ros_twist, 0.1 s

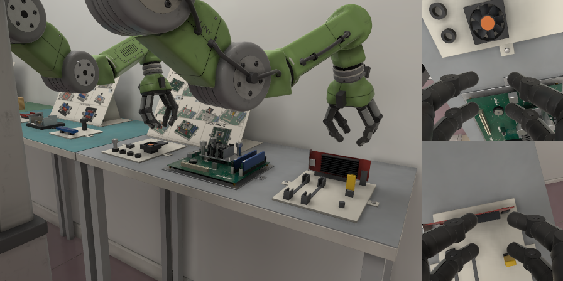R 569 -336 1020, 42 -7 -90, -17 -99 0, 30, tips 18 -23 147, 18 23 147, -18 23 147, -18 -23 147. L 486 204 992, -5 -24 -97, 97 -24 1, 29, tips 19 22 147, 18 -22 147, -18 -22 147, -18 22 147. Base. Camera -232 -488 1192, 79 56 -25, 58 -82 1

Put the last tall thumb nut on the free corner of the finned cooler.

right_twist: {linear: {x: 0.000, y: 0.000, z: 0.000}, angular: {x: 0.00, y: 0.00, z: 0.00}}
right_gripper: {position: 0.030}
right_thumb: {thumb_x: 0.000, thumb_y: 0.000, thumb_z: 0.000}
right_index: {index_x: 0.000, index_y: 0.000, index_z: 0.000}
right_middle: {middle_x: 0.000, middle_y: 0.000, middle_z: 0.000}
right_ring: {ring_x: 0.000, ring_y: 0.000, ring_z: 0.000}
left_twist: {linear: {x: -0.095, y: 0.238, z: -0.008}, angular: {x: 0.02, y: 0.02, z: 0.41}}
left_gripper: {position: 0.028}
left_thumb: {thumb_x: 0.000, thumb_y: 0.000, thumb_z: 0.000}
left_index: {index_x: 0.000, index_y: 0.000, index_z: 0.000}
left_middle: {middle_x: 0.000, middle_y: 0.000, middle_z: 0.000}
left_ring: {ring_x: 0.000, ring_y: 0.000, ring_z: 0.000}
cmd_vel: {linear: {x: 0.000, y: 0.000}, angular: {z: 0.00}}
